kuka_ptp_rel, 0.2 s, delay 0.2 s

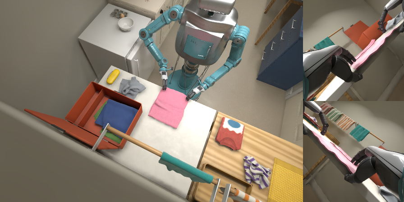R joints 29 47 -79 106 110 43 -65, 449 -122 9, 64 29 -72, 65 30 70, 46, tips 15 16 125, 21 77 125, 4 78 125. L joints -8 17 -22 105 -6 -4 15, 450 103 7, 64 -28 -72, -65 30 -70, 46, tips 15 -17 125, 21 -77 126, 4 -77 126. Torso joints 317. Base. Camera 1135 64 1278, -38 -17 -91, -43 90 2

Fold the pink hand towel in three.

R: PTP_REL {A1 -0.60, A2 -0.84, A3 -0.16, A4 -2.21, A5 -3.51, A6 0.50, A7 3.10}
R: GRIP(46.2)
L: PTP_REL {A1 -0.05, A2 -0.85, A3 0.41, A4 -2.40, A5 -0.25, A6 3.43, A7 -0.29}
L: GRIP(46.2)
